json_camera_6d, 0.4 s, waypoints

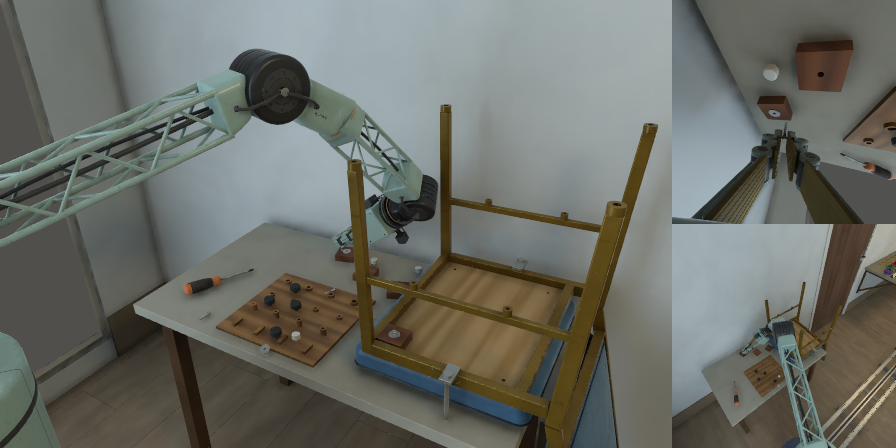R 18 43 1546, -52 31 80, -64 48 -60, 9. Base. Camera 803, -6 -89 -44
{"arm": {"position": [0.018, 0.043, 1.546], "rotation": [0.569, 0.821, 0.055, -0.637, 0.482, -0.602], "gripper": 0.009}, "base": [0.000, 0.000, 0.000]}

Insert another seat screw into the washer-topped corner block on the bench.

{"arm": {"position": [0.039, 0.044, 1.569], "rotation": [0.302, 0.948, 0.098, -0.800, 0.307, -0.516], "gripper": 0.007}, "base": [0.000, 0.000, 0.000]}
